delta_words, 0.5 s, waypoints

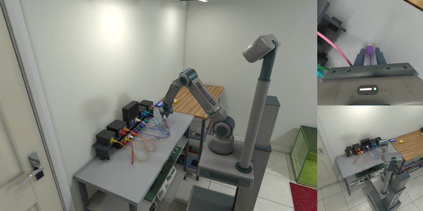R 52 803 1505, -11 87 48, 98 1 21, 31. Base. Camera 848, 0 42 91, 100 0 0

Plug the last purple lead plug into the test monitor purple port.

R left 3 down 31 away 2 cw 1 B500500500
